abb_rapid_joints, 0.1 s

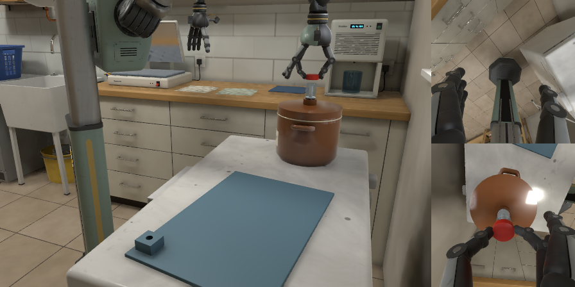R joints -33 137 10 83 -62 41 -33, 526 -534 1127, -1 0 -100, -82 58 0, 31, tips 0 -25 144, 23 78 145, 0 24 146, -23 84 143. L joints 136 22 -107 120 -69 37 -82, 407 59 1178, 0 0 -100, 0 -100 0, 126, tips 0 76 145, 23 -74 147, 0 -74 147, -23 -74 147. Torso joints 786. Base. Camera -224 -1373 1269, 42 85 -32, 90 -44 0
T_ROB_R: MoveAbsJ [-32.7,136.6,9.5,82.8,-62.0,41.2,-33.2], vmax, fine, tool0;
T_ROB_R: g_MoveTo 31.4;
T_ROB_R: Set_thumb [0.0,-24.8,144.1];
T_ROB_R: Set_index [23.0,77.7,145.3];
T_ROB_R: Set_middle [0.0,24.2,145.9];
T_ROB_R: Set_ring [-23.0,84.3,143.0];
T_ROB_L: MoveAbsJ [136.1,22.1,-107.1,119.6,-69.2,37.4,-81.9], vmax, fine, tool0;
T_ROB_L: g_MoveTo 126.1;
T_ROB_L: Set_thumb [0.0,75.7,144.9];
T_ROB_L: Set_index [23.0,-74.0,146.6];
T_ROB_L: Set_middle [0.0,-74.0,146.6];
T_ROB_L: Set_ring [-23.0,-74.0,146.6];
Set_torso [786.1];
Set_base [0.0,0.0,0.0];

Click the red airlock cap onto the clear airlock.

T_ROB_R: MoveAbsJ [-33.0,136.4,9.1,82.6,-61.9,41.4,-33.6], vmax, fine, tool0;
T_ROB_R: g_MoveTo 16.8;
T_ROB_R: Set_thumb [0.0,8.4,127.5];
T_ROB_R: Set_index [23.0,77.6,145.4];
T_ROB_R: Set_middle [0.0,-24.1,115.9];
T_ROB_R: Set_ring [-23.0,89.2,140.2];
Set_base [-0.2,0.1,0.0];
